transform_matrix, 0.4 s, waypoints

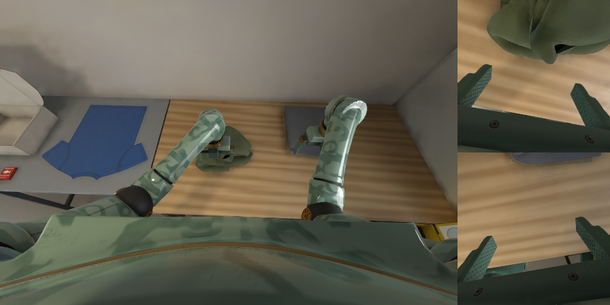R 414 -302 968, 0 0 -100, 0 -100 0, 110. L 406 59 918, 0 0 -100, 0 -100 0, 110. Base. Camera 89 1 1527, 49 1 -87, 2 -100 0
right matrix: 1.000 0.000 -0.001 0.414 0.000 -1.000 0.000 -0.302 -0.001 0.000 -1.000 0.968; gripper: 0.110
left matrix: 1.000 0.000 -0.002 0.406 0.000 -1.000 0.001 0.059 -0.002 -0.001 -1.000 0.918; gripper: 0.110
base: 0.000 0.000 0.000

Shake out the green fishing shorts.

right matrix: 1.000 0.000 0.000 0.414 0.000 -1.000 0.000 -0.301 0.000 0.000 -1.000 0.930
left matrix: 1.000 0.000 -0.001 0.407 0.000 -1.000 0.000 0.059 -0.001 0.000 -1.000 0.881
